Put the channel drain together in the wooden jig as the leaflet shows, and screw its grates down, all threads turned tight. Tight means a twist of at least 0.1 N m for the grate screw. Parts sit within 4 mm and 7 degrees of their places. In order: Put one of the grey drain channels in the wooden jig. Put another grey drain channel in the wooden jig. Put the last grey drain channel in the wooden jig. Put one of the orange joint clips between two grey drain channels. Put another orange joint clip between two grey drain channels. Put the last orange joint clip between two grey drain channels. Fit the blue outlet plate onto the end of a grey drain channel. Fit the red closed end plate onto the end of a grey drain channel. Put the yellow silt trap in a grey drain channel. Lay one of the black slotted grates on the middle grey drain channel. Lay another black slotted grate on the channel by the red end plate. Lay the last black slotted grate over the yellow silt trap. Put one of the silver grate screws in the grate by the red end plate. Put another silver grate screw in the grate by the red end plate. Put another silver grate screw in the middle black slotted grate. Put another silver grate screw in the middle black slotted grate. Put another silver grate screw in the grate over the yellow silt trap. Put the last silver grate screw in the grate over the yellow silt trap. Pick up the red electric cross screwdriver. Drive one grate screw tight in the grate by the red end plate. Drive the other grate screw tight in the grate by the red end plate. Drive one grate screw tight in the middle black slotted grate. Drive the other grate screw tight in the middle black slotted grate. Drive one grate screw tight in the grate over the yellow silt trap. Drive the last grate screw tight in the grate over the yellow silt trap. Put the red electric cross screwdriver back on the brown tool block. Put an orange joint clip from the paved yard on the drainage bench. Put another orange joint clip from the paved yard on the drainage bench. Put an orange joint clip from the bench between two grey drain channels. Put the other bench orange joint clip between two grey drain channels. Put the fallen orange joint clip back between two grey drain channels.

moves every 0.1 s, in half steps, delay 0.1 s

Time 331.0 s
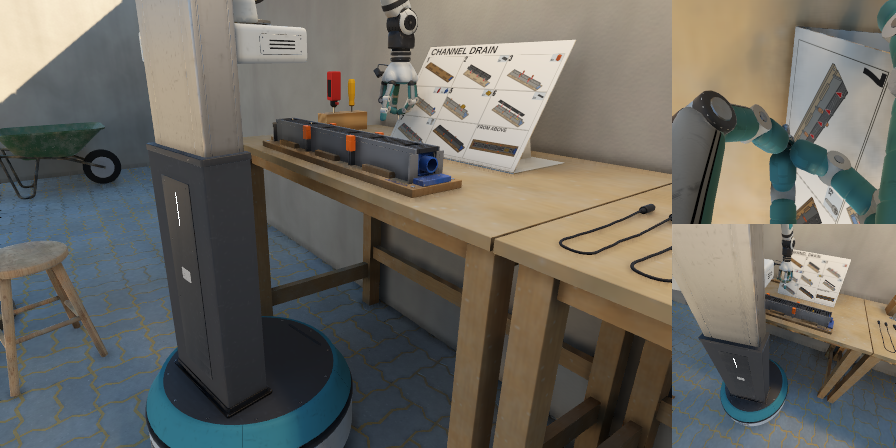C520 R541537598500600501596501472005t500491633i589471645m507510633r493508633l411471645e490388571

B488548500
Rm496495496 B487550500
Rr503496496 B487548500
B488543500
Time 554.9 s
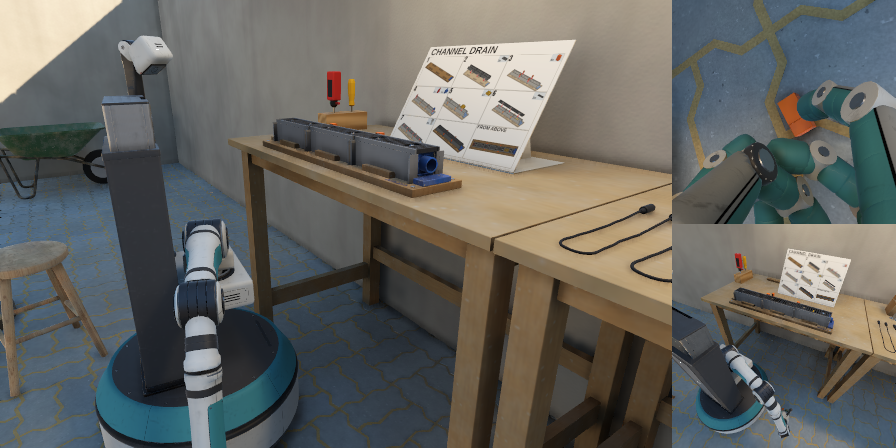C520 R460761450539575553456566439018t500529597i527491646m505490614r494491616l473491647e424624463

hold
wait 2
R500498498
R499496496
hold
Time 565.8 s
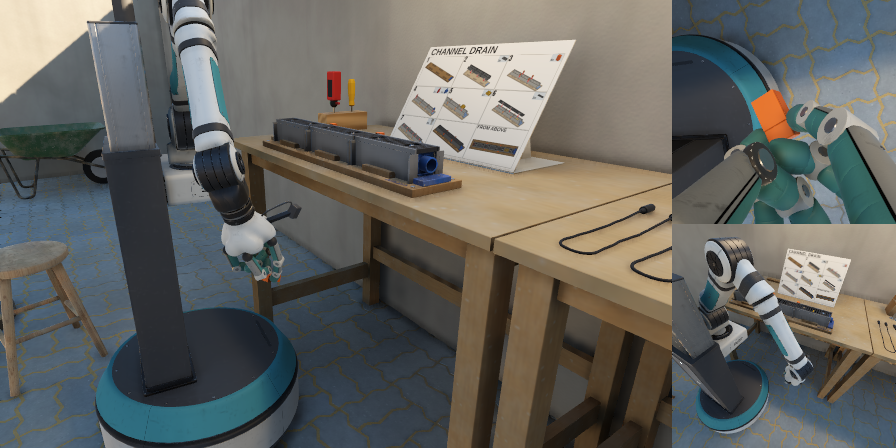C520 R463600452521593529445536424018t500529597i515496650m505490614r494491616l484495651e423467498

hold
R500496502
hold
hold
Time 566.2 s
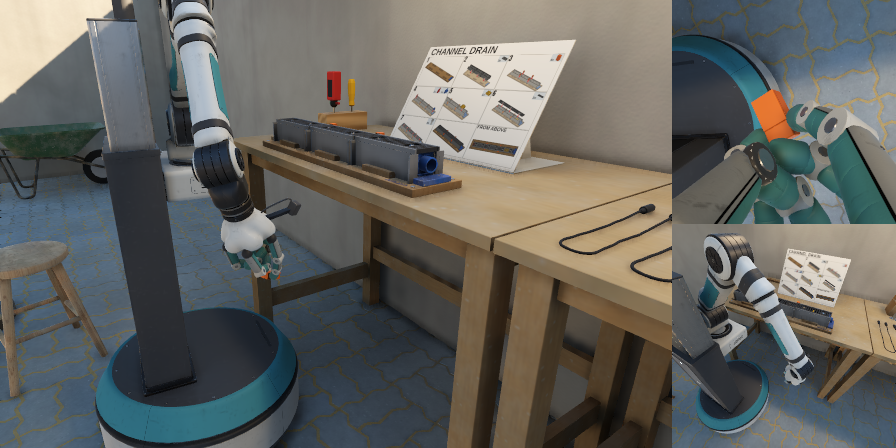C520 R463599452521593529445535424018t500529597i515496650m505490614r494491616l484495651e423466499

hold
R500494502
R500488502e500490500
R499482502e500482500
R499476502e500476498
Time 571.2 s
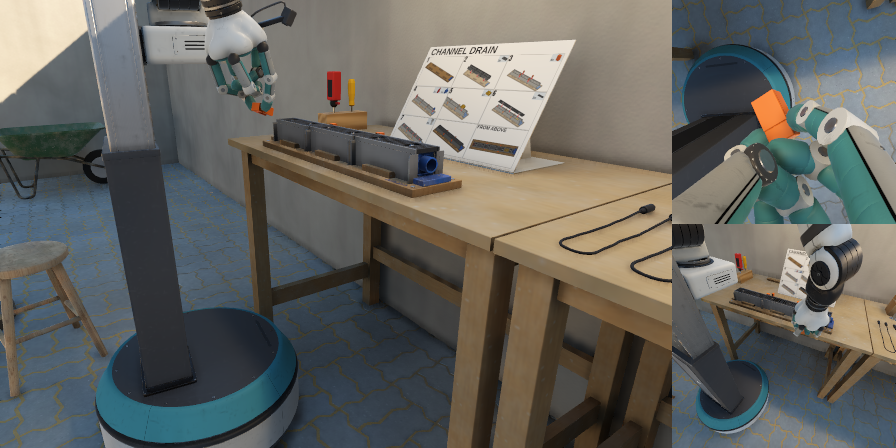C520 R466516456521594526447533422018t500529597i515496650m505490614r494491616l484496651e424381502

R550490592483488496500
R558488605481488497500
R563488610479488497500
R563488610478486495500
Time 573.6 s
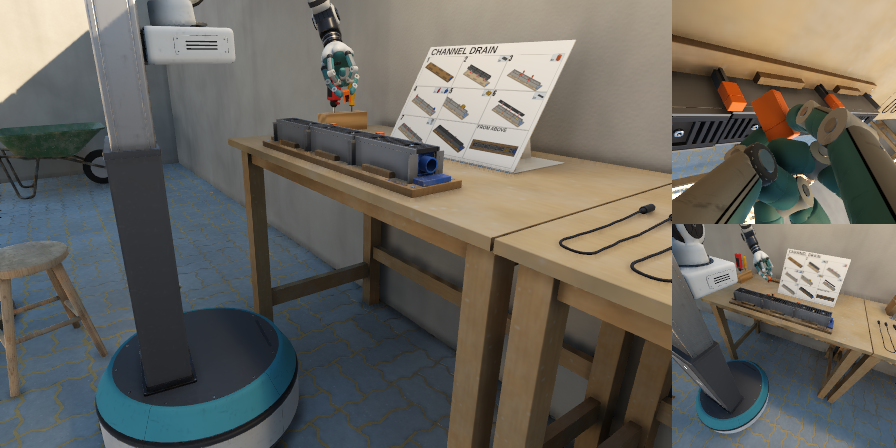C520 R503519595523578441509438422018t500529597i515496650m505490614r494491616l484496651e445388591

R477526605474488511500
R480532598476490510500
R484544576482492509500
R489558546489494505500
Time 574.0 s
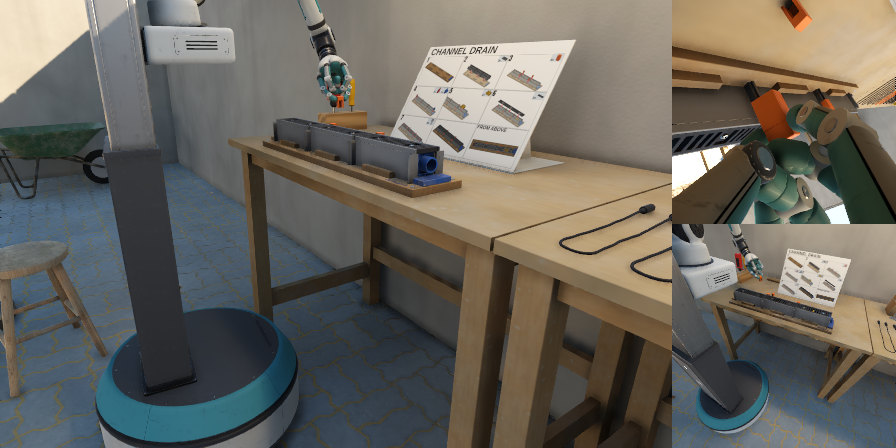C520 R499527617523567430520426436018t500529597i515496650m505490614r494491615l484496651e447405609

R495562522494498501500
R498558507
R498554499
R499552496
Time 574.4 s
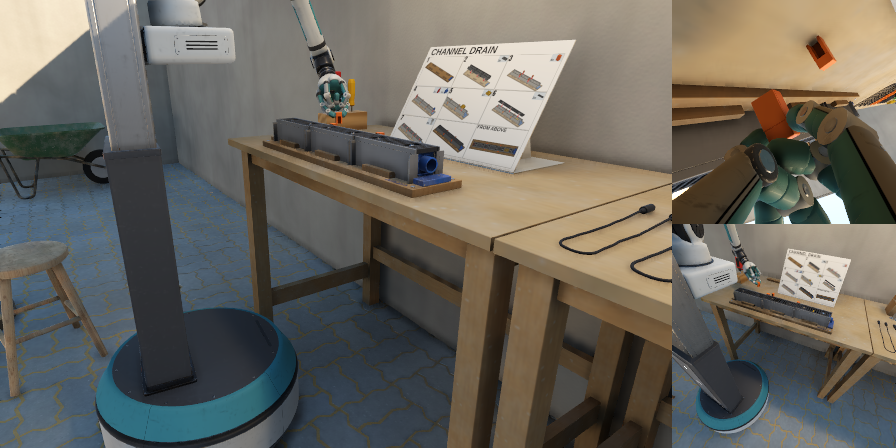C520 R498540620523565428521424438018t500529597i515496650m505490614r494491616l484496651e449417616

R500548498
R500544498
R500530498
hold
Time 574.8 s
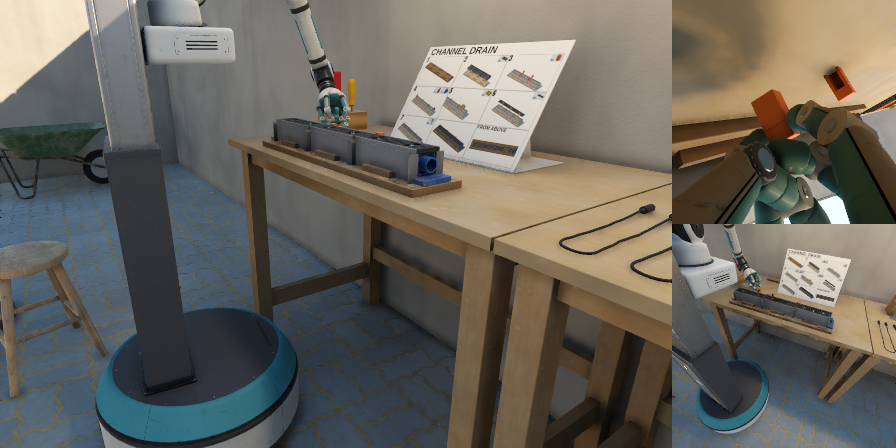C520 R498550620523565428521424438018t500529597i515496650m505490614r494491615l484496651e451425618

hold
hold
hold
hold
R499498496
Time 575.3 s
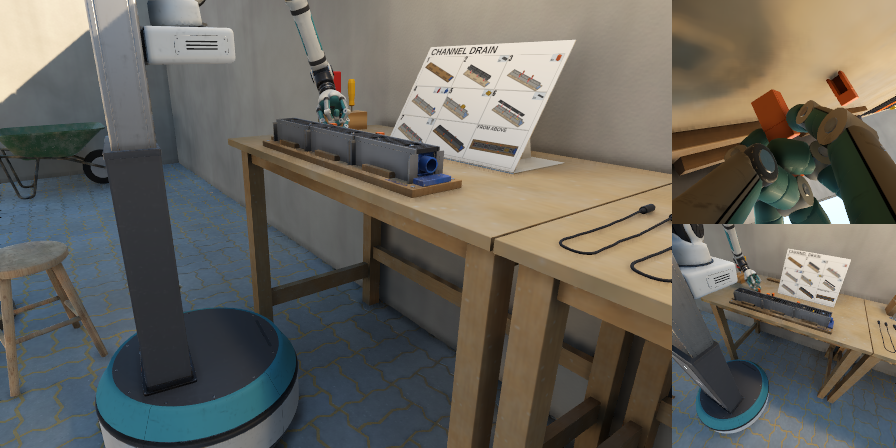C520 R498550620523566428521424438018t500529597i515496650m505490614r494491616l484496651e451425618

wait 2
R499498496
R499506496
R500514494500498502500
R500518494
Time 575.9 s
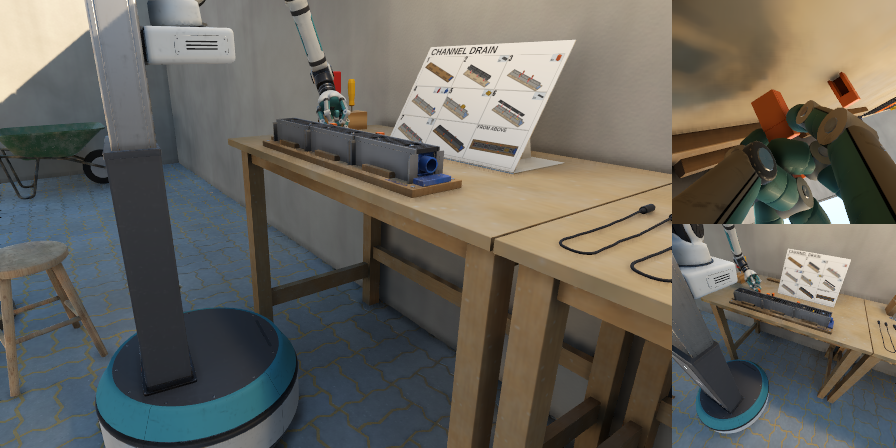C520 R498551620523566428521425438018t500529597i515496650m505490614r494491615l484496651e451425618

R499516496502500501500
R499508496
hold
hold
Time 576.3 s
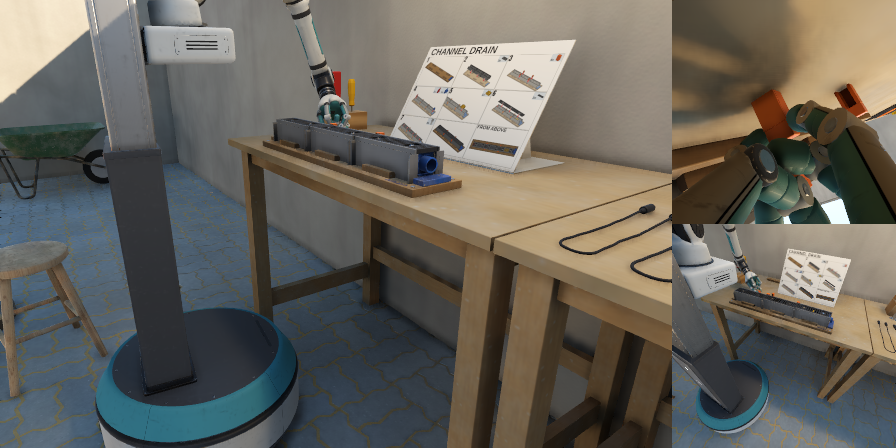C520 R498554619522566429522425437018t500529597i515496650m505490614r494491616l484496651e452427618

hold
Ri505498500l495498500
Rt500499503
Ri505498500l495498500
Rt500499503i505498500l495498500
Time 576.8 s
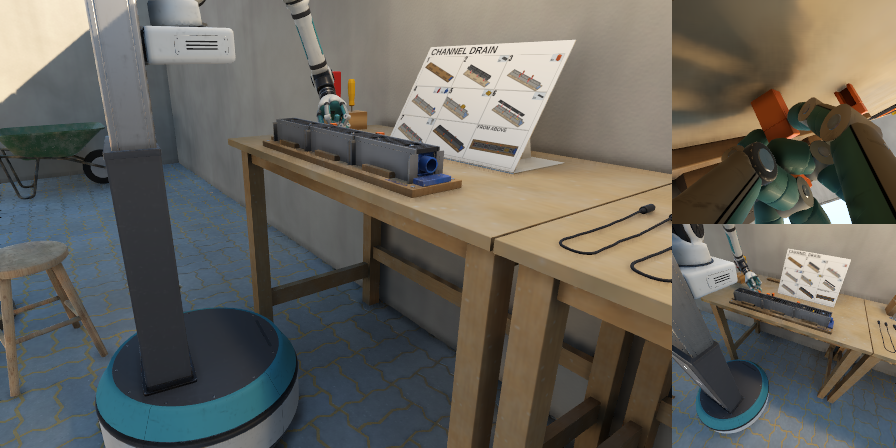C520 R498554619522567429522425437018t500529597i519494650m505490614r494491616l480494650e452427618

Ri505498500l495498500
Ri505498500l495498500
Ri505498499l495498499
Rt500499502i505498499l495498499
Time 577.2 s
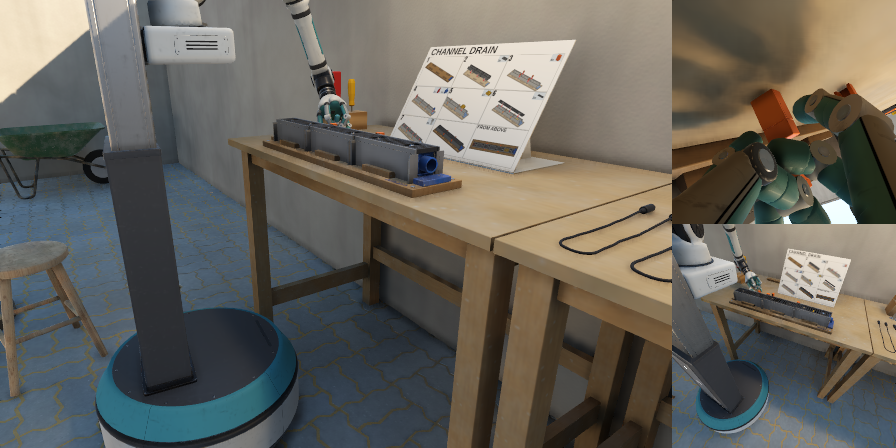C520 R498554619522567429522425437018t500529597i524492650m505490614r494491616l475492650e452427618

Ri505498499l495498499
Ri502499499l498499499
Ri500500498l500500498
Rt500499503l502501498
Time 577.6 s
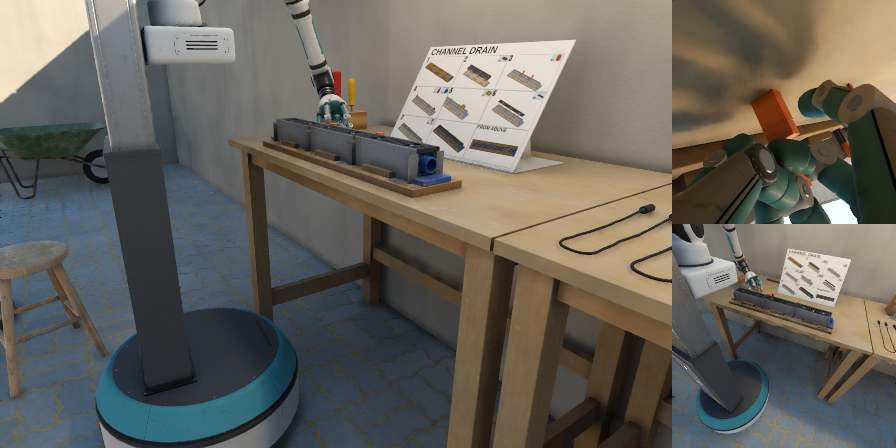C520 R498554619522567429522425437018t500529597i527491647m505490614r494491616l472491648e452427618

R500496498
R500480498
R500462498
R497452497502500500500
R499450494504500501500t500499502
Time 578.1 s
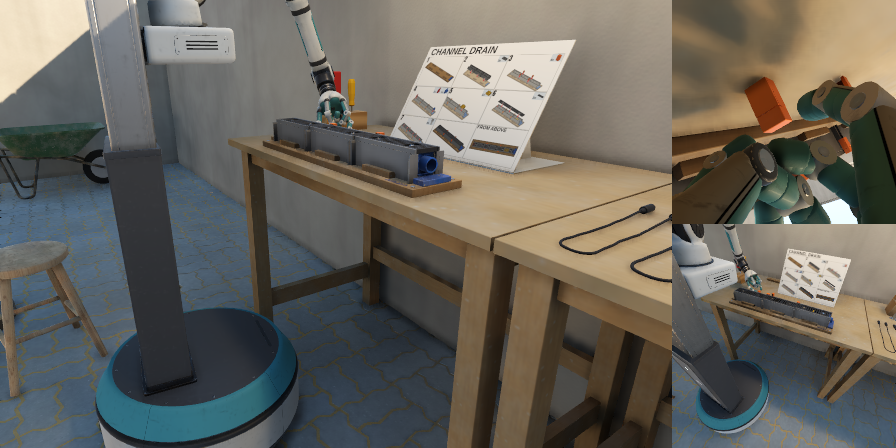C520 R498549620523567429522426437018t500529598i527491647m505490614r494491616l473491647e450421617

R500462494514500505500
R500478494522502507500t500499502
R500486494525502508500
R500490494527500510500t500499503
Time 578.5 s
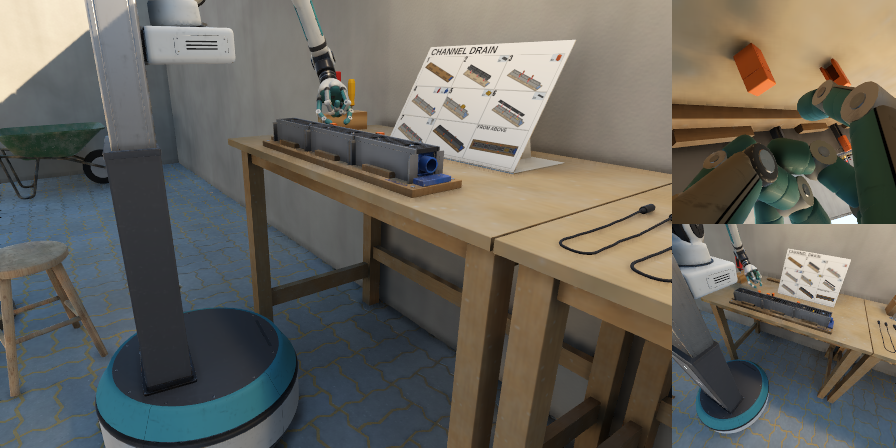C520 R498542619520574436524433430018t500529597i527491647m505490614r494491616l473491647e450413612

R500492494527500510500
R500492494527500510500
R502492491529500509500
R502492491529500509500
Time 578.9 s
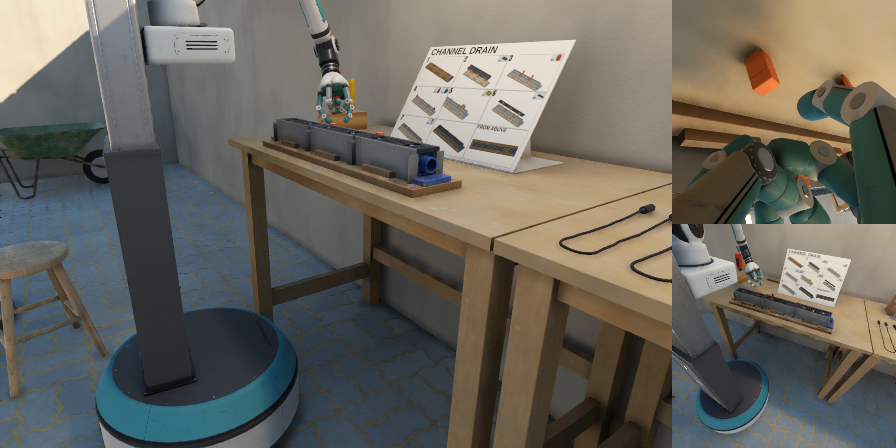C520 R499541619514588455529453417018t500529598i527491647m505490614r494491616l473491647e451401602

R500492492527500510500t500499502
R500492492527500510500t500499501
R500492492527500510500
R500492492527502510500t500499502
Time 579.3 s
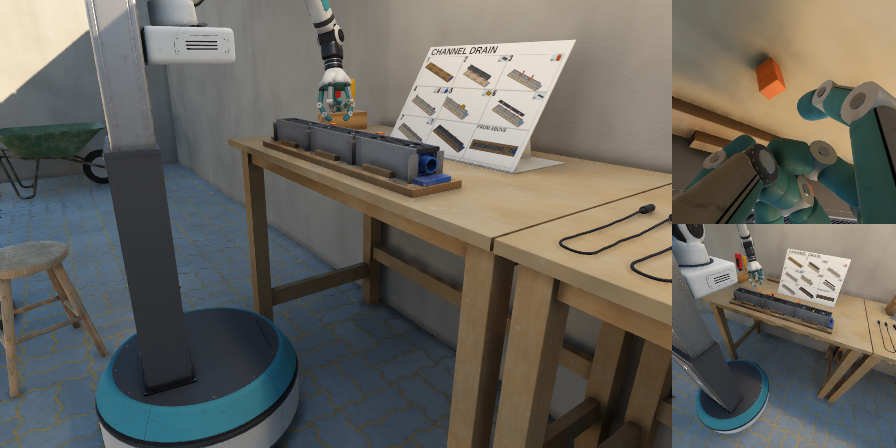C520 R499540618508596475531473409018t500529597i527491647m505490614r494491616l473491647e452394594

R500492494529502509500t500499503
R502494493527500510500
R500494492522500507500
R500494494517500504500
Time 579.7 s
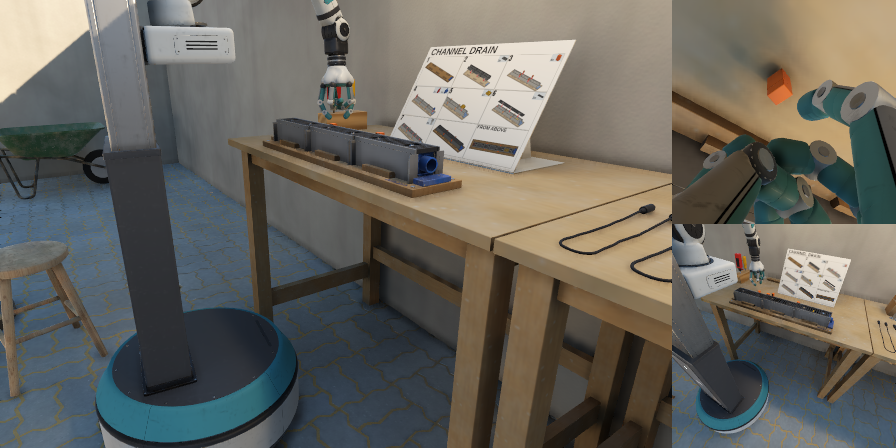C520 R499539617501600494532494405018t500529598i527491647m505490614r494491616l473491647e453391586

hold
R500498498502500501500t500499502
hold
hold
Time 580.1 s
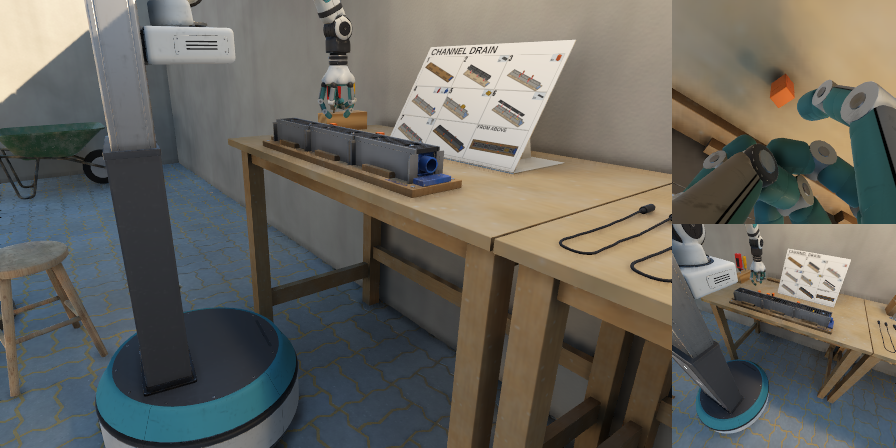C520 R499539617500600500532500405018t500529597i527491647m505490614r494491616l473491647e453390585

hold
Rt500499503
Rm492499500r508499500
Rm500509509r500509509
Rm500509509r500510509
Rm500510509r500510509
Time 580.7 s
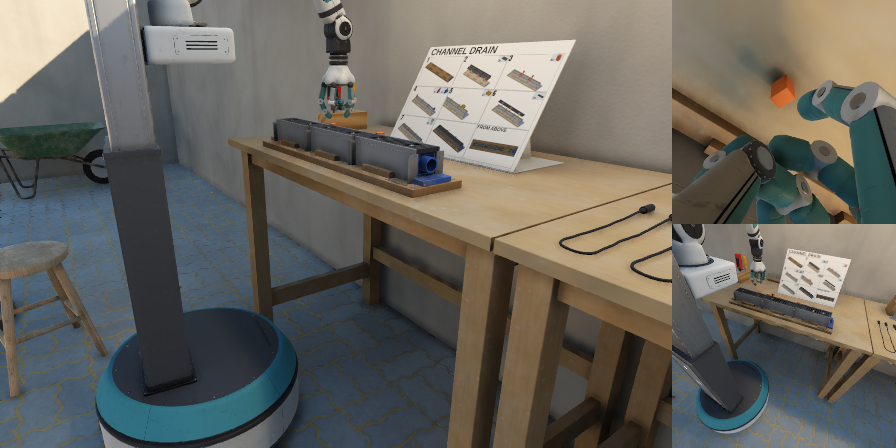C520 R499539617500600500532500405012t500528600i527491647m506495622r493497623l473491647e453390585

Rt500500499m500511508r500511508
Rm500511508r499511508
Rm502511507r498510507
Rm504510507r496510507
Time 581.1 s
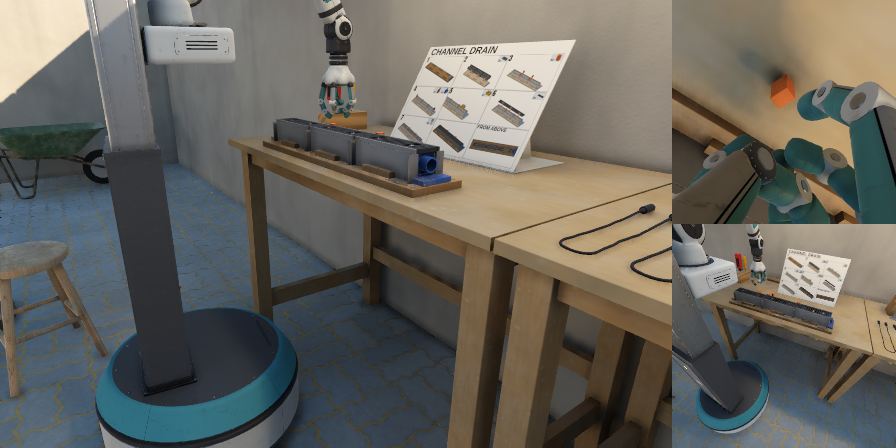C520 R499539617500600500532500405018t500528599i527491647m507508632r492509633l473491647e453390585

Rt500500501m505509506r495508506
Rm505508506r495507505
Rm504506505r497505504
Rm503504504r498504504
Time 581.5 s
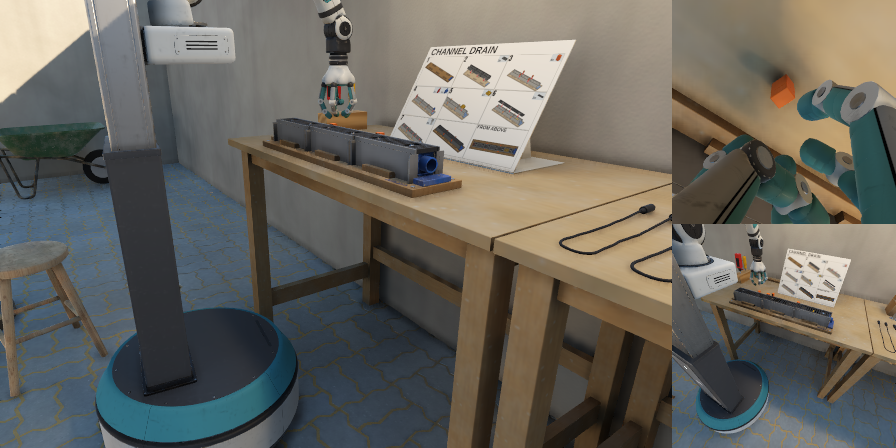C520 R499539617500600500532500405032t500528600i527491647m512518640r487518640l473491647e453390585

Rm503503503r498503503
Rt500490521m503503503r498503503
Rt500488523m502503503r498503503
Rt500487523m502503503r498503503
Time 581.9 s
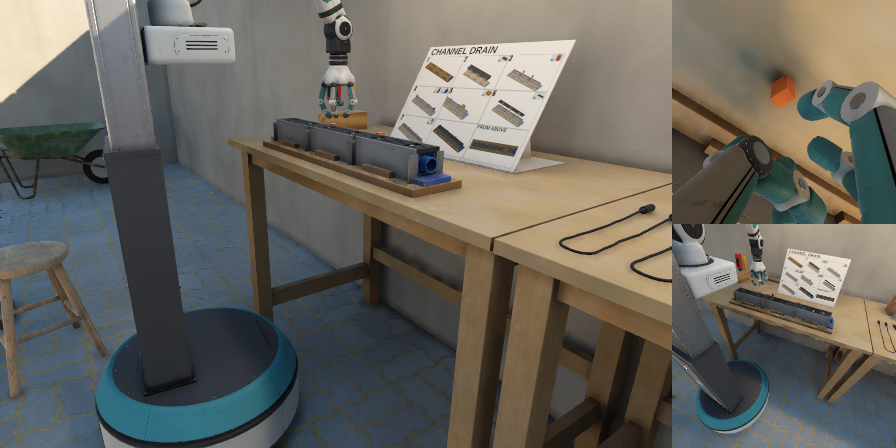C520 R499539617500600500532500405033t500521616i527491647m516521643r485522644l473491647e453390585

Rt500487513m502503503r498503503
Rt500487511r498502502
Rt500487509
Rt500486508
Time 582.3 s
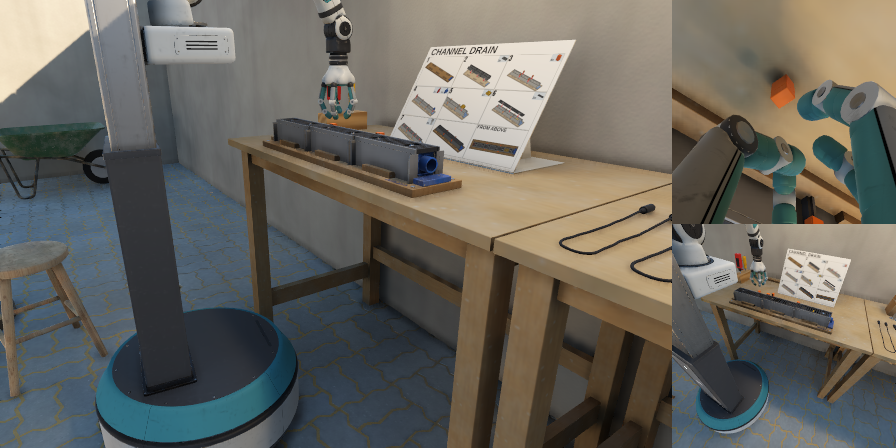C520 R499539617500600500532500405029t500507631i527491647m518524646r482525647l473491647e453390585

Rt500486507
Rt500489504
Rt500491502
Rt500491502
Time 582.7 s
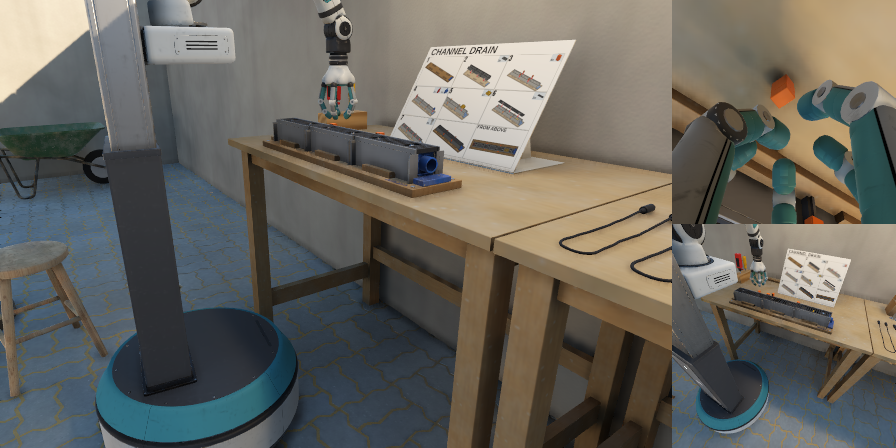C520 R499539617500600500532500405031t500491639i527491647m518524646r482525647l473491647e453390585

Rt500491502
Rt500488503
Rt500493505i496501500m497495500r504495500l504501500
Rt500494505
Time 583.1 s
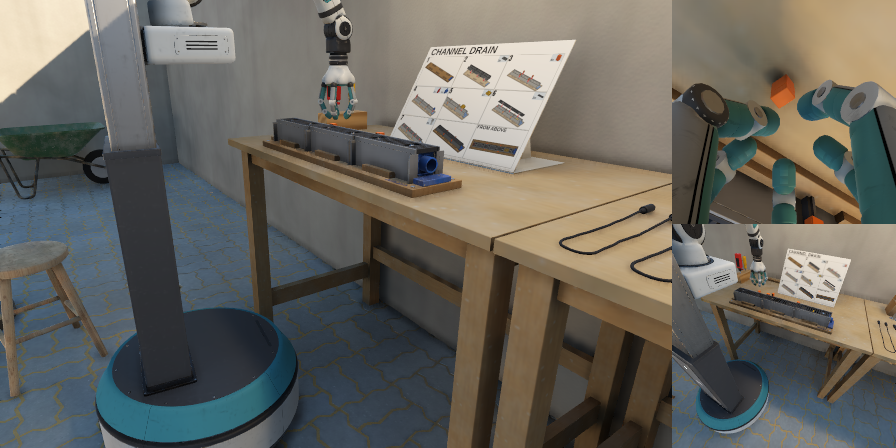C520 R499539617500600500532500405038t500478643i527491647m517524647r483524647l473492647e453390585

Rm497496500
Ri498501500
hold
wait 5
R499520496
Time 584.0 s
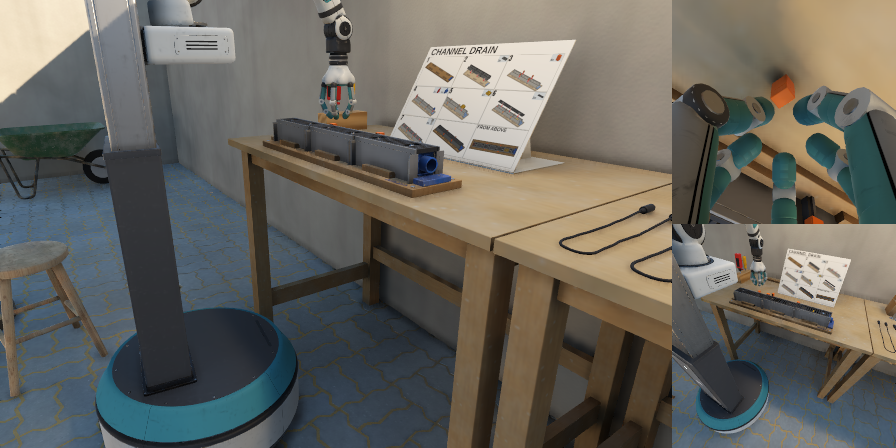C520 R499539617500600500532500405033t500475646i523493647m515520647r486520647l476492647e453390585

R500542494
R500552494
R501552496
R499544496
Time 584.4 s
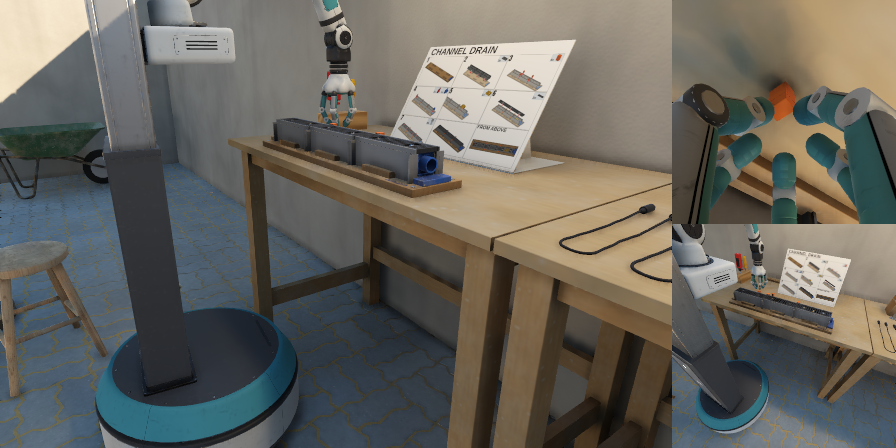C520 R499548617500600500532500405033t500475646i523493647m514520647r486520647l476492647e459397588

R499532496
R499516496
hold
hold
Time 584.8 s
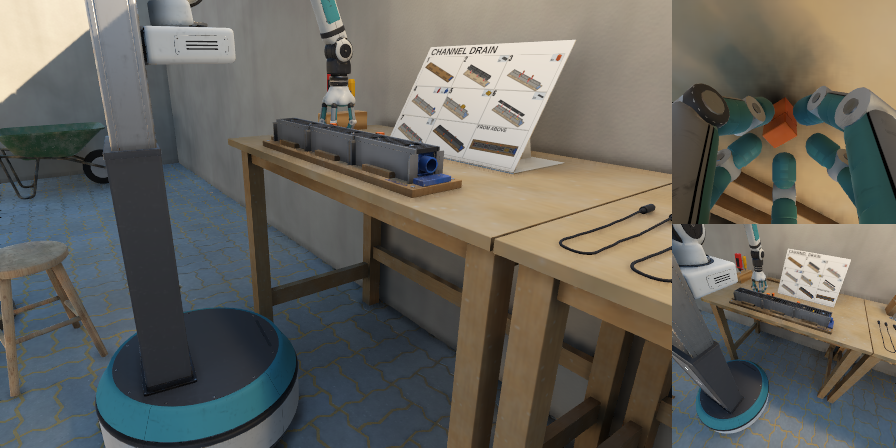C520 R499554617500600500532500405033t500475646i523493647m514520647r486520647l476492647e461400590

Rt500504500i495502500l505502500
hold
Ri495502500l505502500
Ri495502500l505502500
Ri495502500l505501500
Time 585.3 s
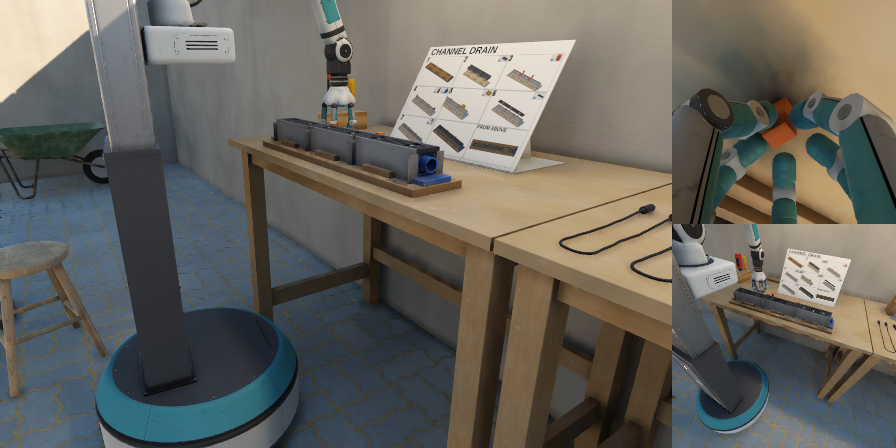C520 R499554617500600500532500405030t500479646i518494647m514520647r486520647l481494647e461400590

Ri495501500l506501500
Ri494501500l506501500
hold
Ri494500499l506501499
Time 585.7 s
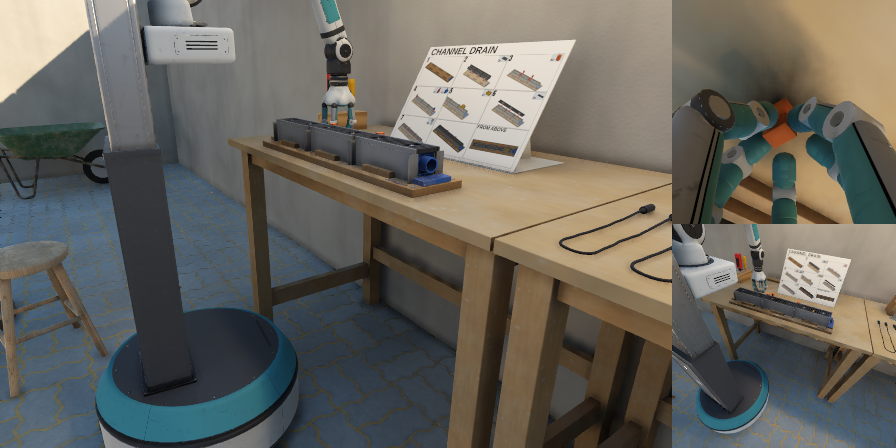C520 R499554617500600500532500405030t500479646i516495649m514520647r486520647l484495649e461400590

Ri492500498l508501498
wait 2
R500498498
R500496498
R498490499
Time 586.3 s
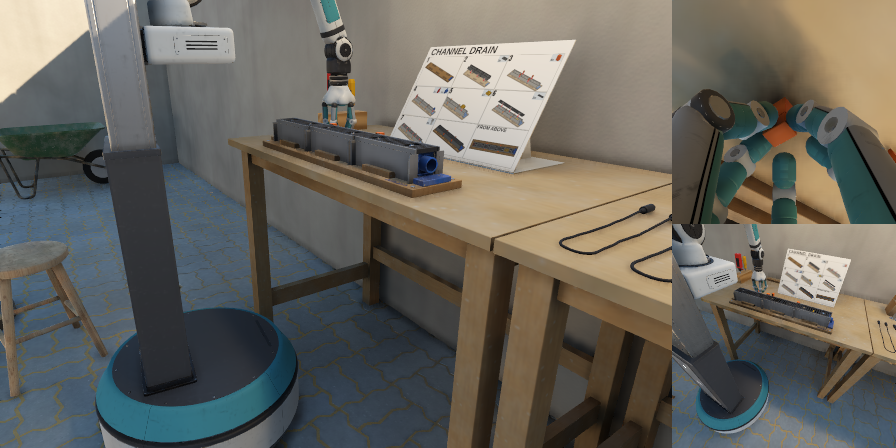C520 R499553617500600500532500405030t500479646i515495650m514520647r486520647l484495650e461400590

R497482497
R499466496
R499452490500496500500
R502434468500488500500
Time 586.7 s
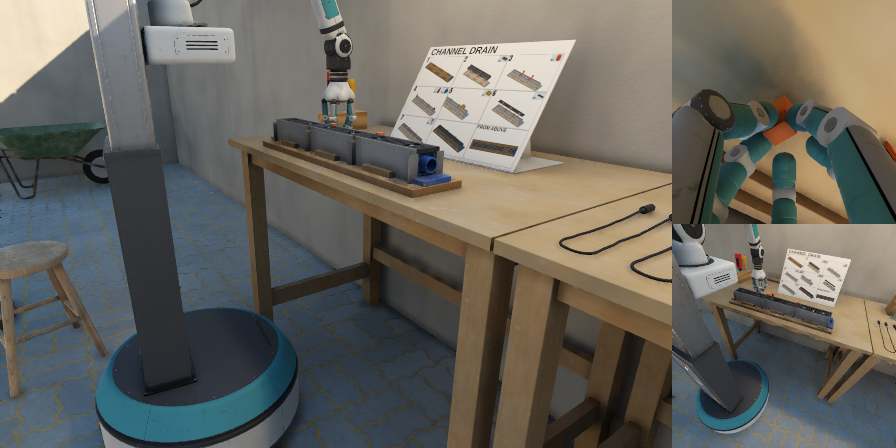C520 R499548617500600500532500405030t500479646i515495650m514520647r486520647l484495650e457395587

R506424443500478502500
R509426421500468502500
R511434404500460500500
R511444396498452500500
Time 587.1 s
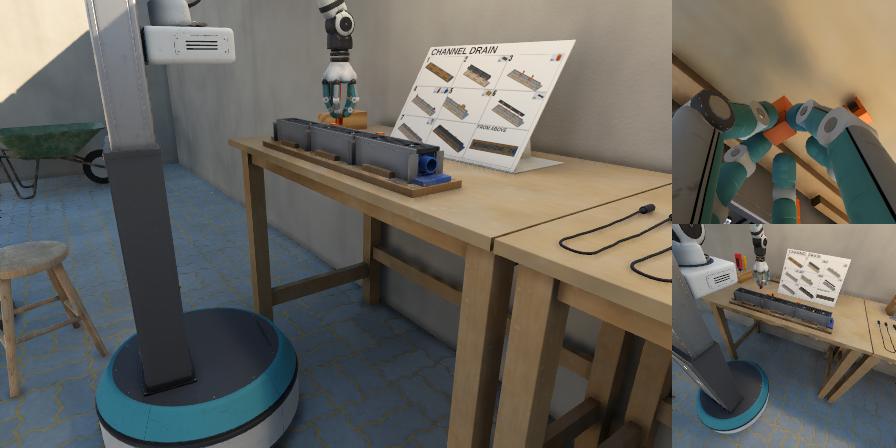C520 R500533603500600501550501413030t500479646i515495650m514520647r486520647l484495650e451383574

R512450394498448500500
R512454392500444500500
R511458390500440500500
R511462388498436500500
